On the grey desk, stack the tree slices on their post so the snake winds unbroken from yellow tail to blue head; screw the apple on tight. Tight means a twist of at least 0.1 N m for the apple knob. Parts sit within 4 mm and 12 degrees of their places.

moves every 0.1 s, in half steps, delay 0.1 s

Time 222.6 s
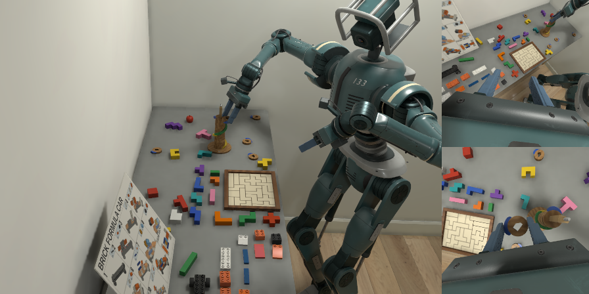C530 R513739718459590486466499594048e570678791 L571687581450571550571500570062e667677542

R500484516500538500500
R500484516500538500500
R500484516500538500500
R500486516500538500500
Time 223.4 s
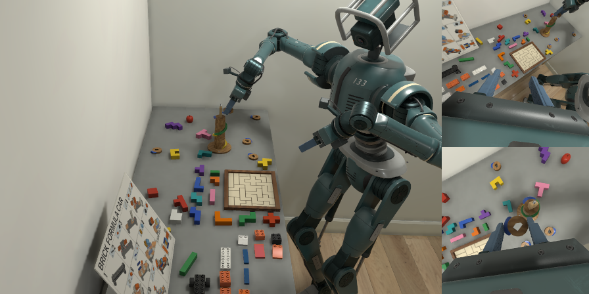C530 R513732725458590511524499597048e566676788 L571687580450571550571500570062e667677542

R503486515500538498500
R503488515500538498500
R501490515500538500500
R499492514500536500500
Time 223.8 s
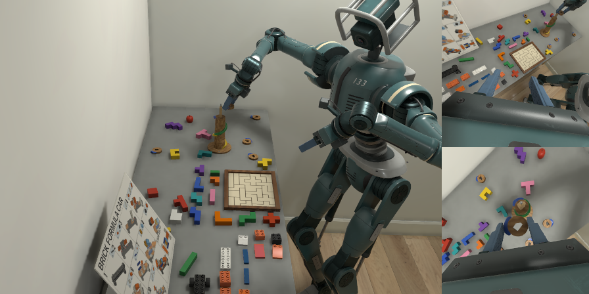C530 R514729728463590523551499586048e562675786 L571687580450571550571500570062e667677542

R497494512500530500500
R498498508502522500500e488480489 Le500500498
R499498504502512500500
R498498500500504500500
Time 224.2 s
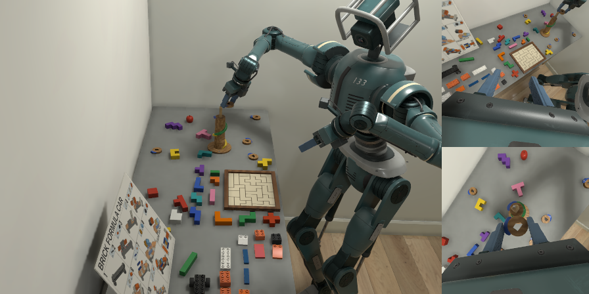C530 R513728731468590531567499574048e559673784 L571687580450571550571500570062e667677542

R500502500
hold
R497500503500500500504
R484500515
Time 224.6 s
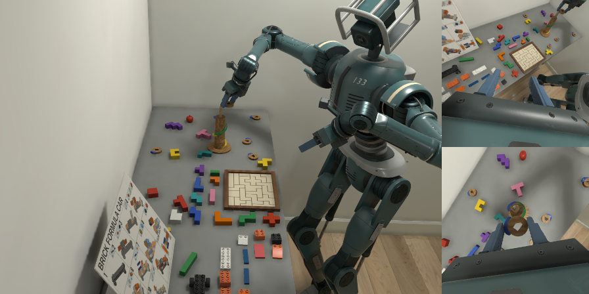C530 R513728731468590531568499573048e558672783 L571688581450571550571500570062e667677542

R471500526
R466502531
R469504530
R479510520
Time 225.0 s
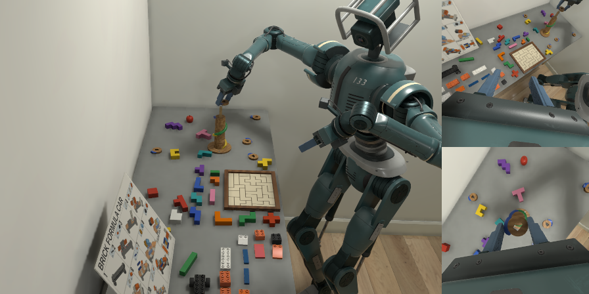C530 R507728736469590531568499573049e560673785 L571687581450571550571500570062e667677542

R490518508
R497522503
R500522500
R500522500
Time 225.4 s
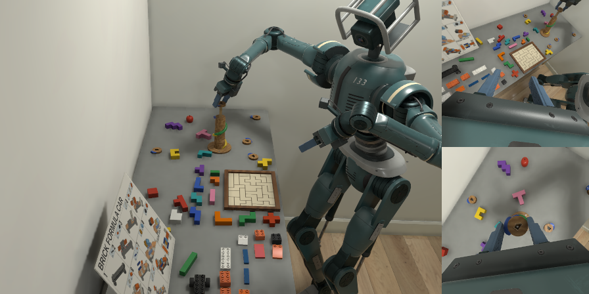C530 R505732738468590531568499573049e561674785 L571687580450571550571500570062e667677542

R500524500
R500530500500500500500
R500534502
R500536500
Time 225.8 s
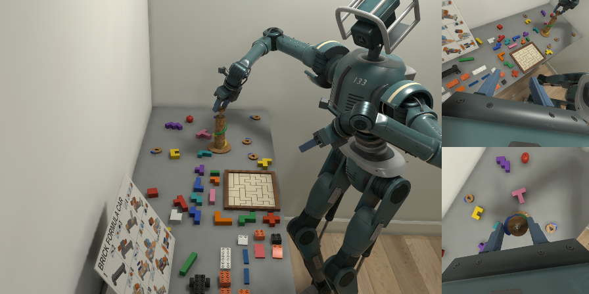C530 R505738738468590530568499574049e560675785 L571687580450571550571500570062e667677542

R500534502
R500526502
R500516502
hold
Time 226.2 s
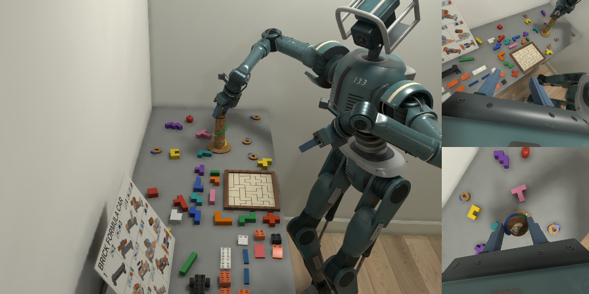C530 R505744738468590530568499574049e559675784 L571687580450571550571500570062e667677542

hold
R500502502
hold
R500502502500500500516
hold
R500500500
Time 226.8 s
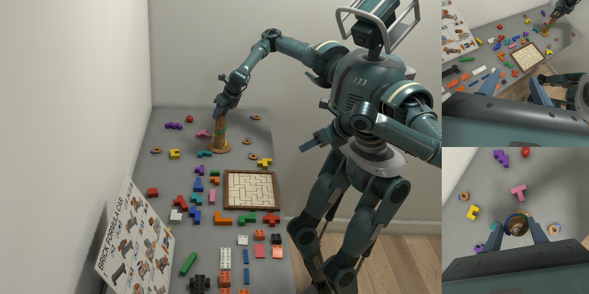C530 R505745738468590530568499574056e559676784 L571688580450571550571500570062e667677542

hold
R503496497
R513486489
R527478480499502498500
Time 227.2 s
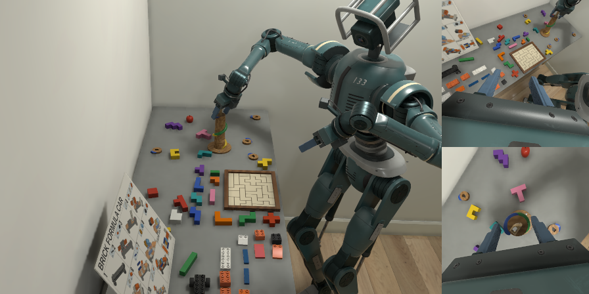C530 R506745738468590530568499574065e559676784 L571687580450571550571500570062e667677542

R550496469495506495500
R571526461492510492489
R572556463492512490500
R564574470490514490500
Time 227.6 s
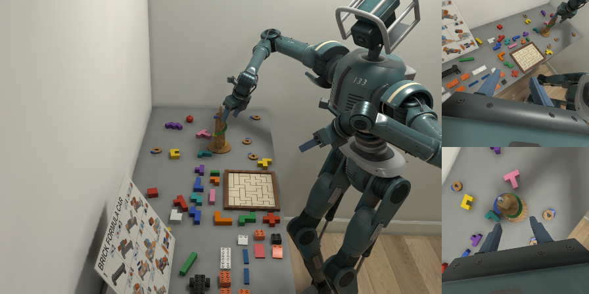C530 R518746730473592528572500570055e558676783 L571687580450571550571500570062e667677542

R561580475488516489500
R565578476488518491500e479512483
R572570473488516491500e482514481
R573562470486512489500
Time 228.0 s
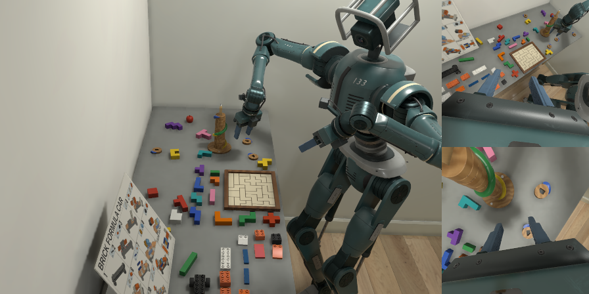C530 R532764725483596523580500560054e554679780 L571688581450571550571500570062e667678542

R557552474486508489500
R537540484489504493500
R518522492495502497500
hold
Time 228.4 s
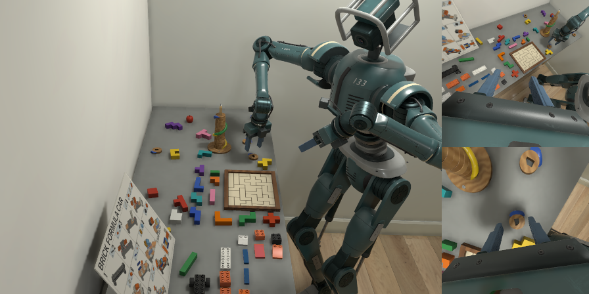C530 R543774720490598515583499556054e551682777 L571687581450571550571500570062e667678542

hold
hold
hold
R498522500
R498542500
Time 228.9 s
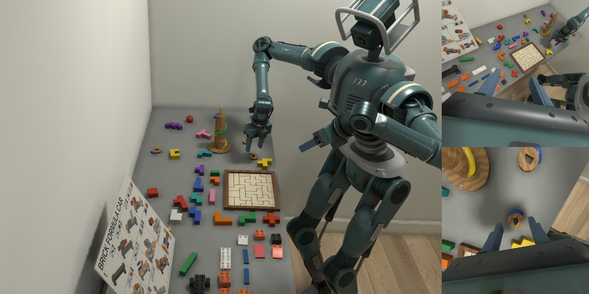C530 R543774720490598515583500556054e551683777 L571687581450571550571500570062e667678542

R500546500e493526488
R500536500e499528494 Le502494500
R500522500
hold
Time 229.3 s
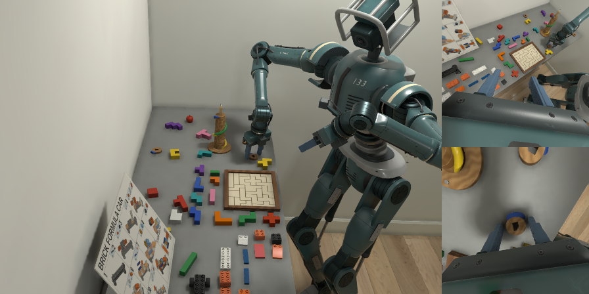C530 R543783720491598515583499556054e550688774 L571687581451571550571500570062e667677542

R500502500
R500500500500500500479
hold
R500500500
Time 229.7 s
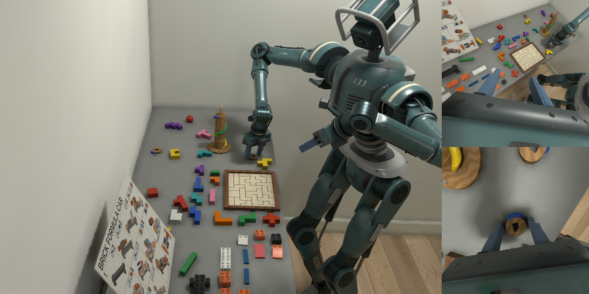C530 R543784720490598515583499556047e549688774 L571687580450571550571500570062e667677542

hold
hold
hold
hold
R500500500500500500504
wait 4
R498480501500494500490
R495456505500484500500
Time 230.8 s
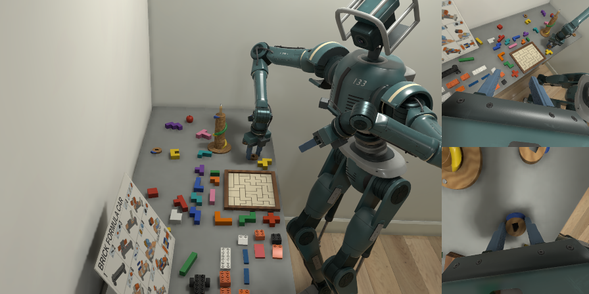C530 R543784720490598515583499556040e549688774 L571687580450571550571500570062e667677542

R487438511500474500500
R480432516500468500500
R479434518500464500500
R481442520500462500500
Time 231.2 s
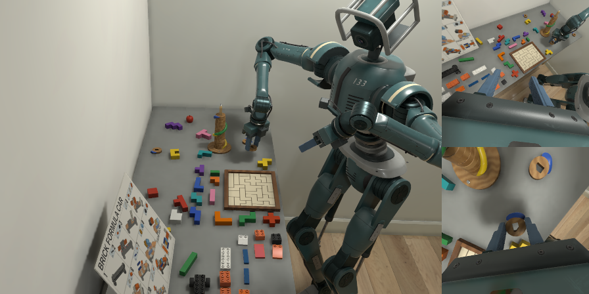C530 R540772722488598513572499570040e556683781 L571687581450571550571500570062e667677542

R481448520500462500500
R479452522500462500500
R481458522500464500500
R481460520500464500500
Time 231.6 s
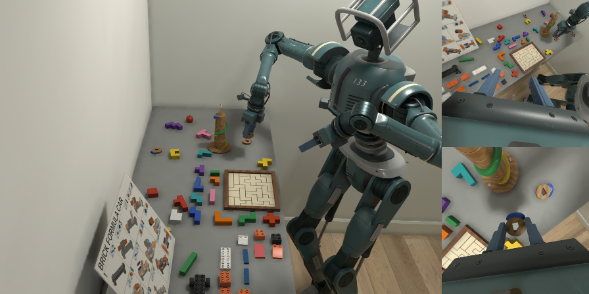C530 R536760726485599509549500587040e566680789 L571687581450571550571500570062e667677542

R481462520502462500500
R483464521502462500500
R483466521500464500500
R483468521500464500500
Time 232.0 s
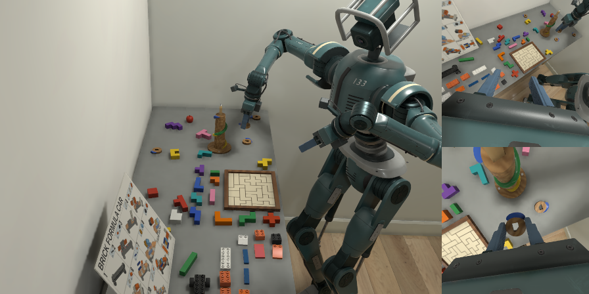C530 R532751731483598505523499597040e574678793 L571687580450571550571500570062e667677542

R483470521500462500500
R483472521500462500500
R485472521500464500500e527508506
R485474519500462500500
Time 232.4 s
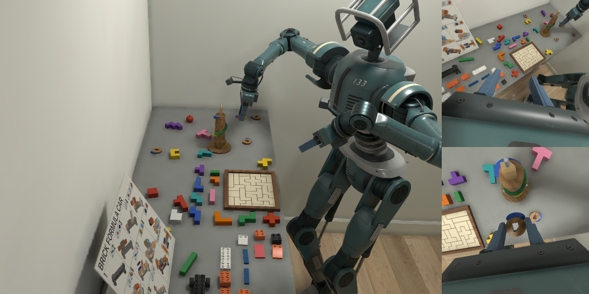C530 R528745735483599500495500600040e581678796 L571687580450571550571500570062e667677542

R483476519500462500500
R483476521502462500500
R483478521500462500500
R483480519500464500500
